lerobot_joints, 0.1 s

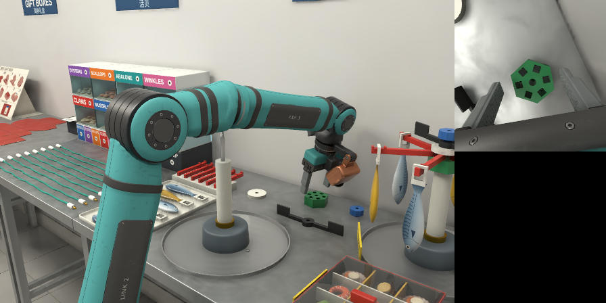R joints -12 12 90 16 76 93, 758 212 56, -3 26 -96, 100 9 -1, 78. Base. Camera 40 -677 528, 42 85 -31, 89 -45 -3
{"j1.pos": -12.3, "j2.pos": 12.4, "j3.pos": 90.2, "j4.pos": 15.7, "j5.pos": 76.1, "j6.pos": 93.4, "grip.pos": 71, "forward.pos": 0.0, "left.pos": 0.0, "turn_left.pos": 0.0}

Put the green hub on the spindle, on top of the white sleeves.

{"j1.pos": -12.2, "j2.pos": 12.5, "j3.pos": 91.7, "j4.pos": 15.8, "j5.pos": 74.2, "j6.pos": 92.8, "grip.pos": 71, "forward.pos": 0.0, "left.pos": 0.0, "turn_left.pos": 0.0}
